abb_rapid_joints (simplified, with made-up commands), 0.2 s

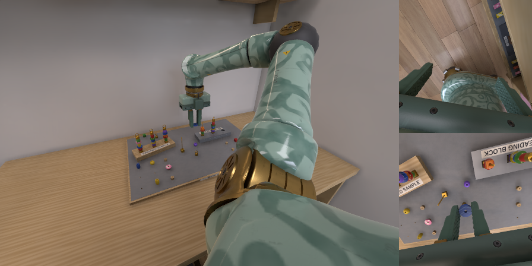R joints 36 126 -43 98 147 -86 57, 314 -613 990, 0 0 -100, -75 -66 0, 21. L joints 9 -1 -16 98 37 -117 55, 384 147 582, 0 0 -100, 0 -100 0, 110. Torso joints 230. Base. Head -74 32. Camera 139 -86 1286, 24 -82 -53, -96 -28 0
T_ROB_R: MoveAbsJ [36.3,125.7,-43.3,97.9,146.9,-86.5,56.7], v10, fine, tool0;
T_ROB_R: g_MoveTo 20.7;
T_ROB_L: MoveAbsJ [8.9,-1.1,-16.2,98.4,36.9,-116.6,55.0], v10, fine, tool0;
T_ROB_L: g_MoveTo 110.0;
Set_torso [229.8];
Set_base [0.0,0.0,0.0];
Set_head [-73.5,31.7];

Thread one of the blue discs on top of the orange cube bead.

T_ROB_R: MoveAbsJ [35.3,122.0,-43.9,87.3,147.4,-90.1,50.8], v300, fine, tool0;
T_ROB_R: g_MoveTo 0.0;
Set_head [-73.4,31.7];
